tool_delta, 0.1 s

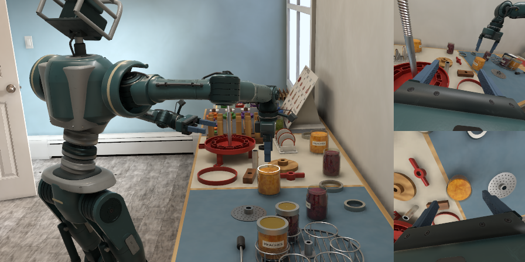R 222 549 1559, 0 100 0, -21 0 -98, 104. L 18 528 1848, 89 9 -44, -44 0 -90, 92. Base. Camera 699, -1 28 96, 100 5 0

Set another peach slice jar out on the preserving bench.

R501500515 L500500500 B500500500
